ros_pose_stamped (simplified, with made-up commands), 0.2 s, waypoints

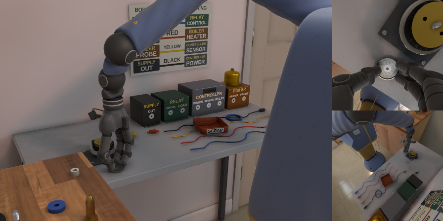R 596 299 787, 0 1 -100, 52 -85 0, 28, tips 0 -25 176, 15 26 178, -15 26 178. Camera -313 679 1295, 80 -50 -33, -53 -85 0
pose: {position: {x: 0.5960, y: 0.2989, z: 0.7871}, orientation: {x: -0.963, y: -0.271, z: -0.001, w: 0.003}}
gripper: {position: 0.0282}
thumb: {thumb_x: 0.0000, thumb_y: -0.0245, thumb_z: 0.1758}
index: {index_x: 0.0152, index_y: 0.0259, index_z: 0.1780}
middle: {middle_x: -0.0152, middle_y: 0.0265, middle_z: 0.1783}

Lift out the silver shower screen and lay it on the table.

pose: {position: {x: 0.5955, y: 0.2985, z: 0.7881}, orientation: {x: -0.963, y: -0.270, z: -0.001, w: 0.003}}
gripper: {position: 0.0131}
thumb: {thumb_x: 0.0000, thumb_y: -0.0245, thumb_z: 0.1748}
index: {index_x: 0.0152, index_y: 0.0248, index_z: 0.1764}
middle: {middle_x: -0.0152, middle_y: 0.0250, middle_z: 0.1768}
